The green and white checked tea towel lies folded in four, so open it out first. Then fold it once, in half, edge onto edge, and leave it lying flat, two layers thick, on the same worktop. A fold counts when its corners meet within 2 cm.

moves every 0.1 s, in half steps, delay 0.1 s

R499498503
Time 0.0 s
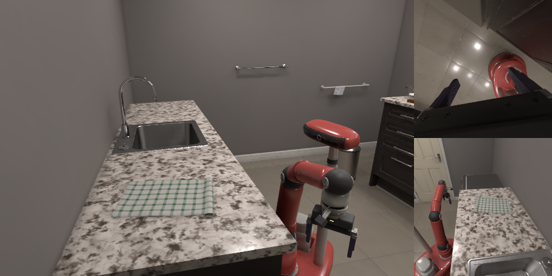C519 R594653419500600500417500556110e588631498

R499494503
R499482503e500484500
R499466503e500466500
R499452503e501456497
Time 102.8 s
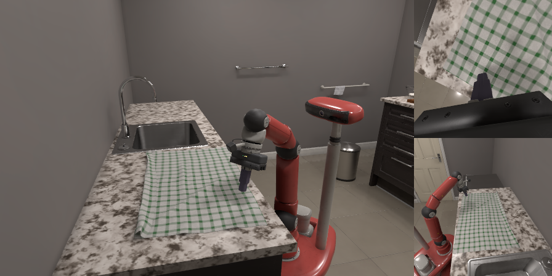C519 R528612437481595477423500563000e583603510

R503500479
R500496504497500499500
R500498504
R499502498
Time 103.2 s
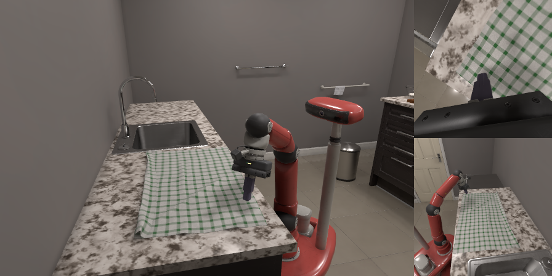C519 R530613429483595475417500556000e580604504

R505516478505498497500
R510532456510494494500
R513542442513494491500
R511538447512494492500
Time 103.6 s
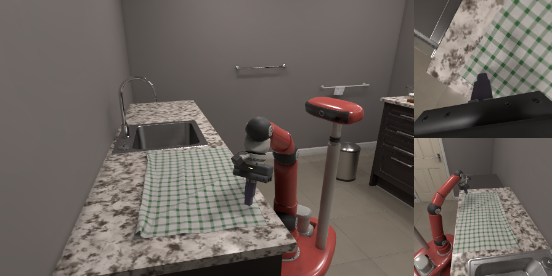C519 R531617424486597478416500554000e578605500

R507522470507496496500
R503506491
hold
hold
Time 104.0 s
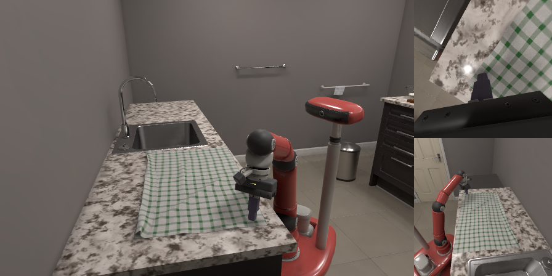C519 R533622416490598483415500552000e575607493

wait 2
R499498506
hold
R499498506
hold
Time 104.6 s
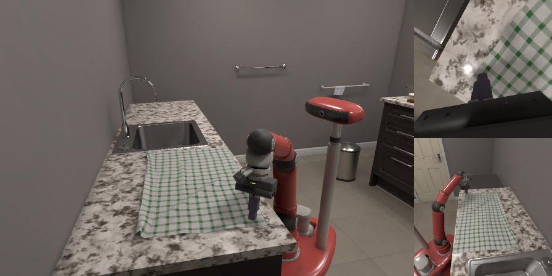C519 R533622416490598483415500552000e576607493

hold
R499498503
hold
R499504503
R499508503
R499508503
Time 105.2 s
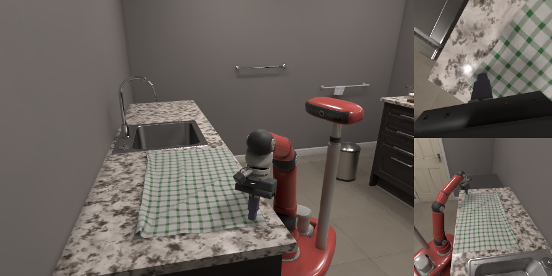C519 R532623417490598483415500552000e576607493

R499508503
R499508503
R499508503
R499508503
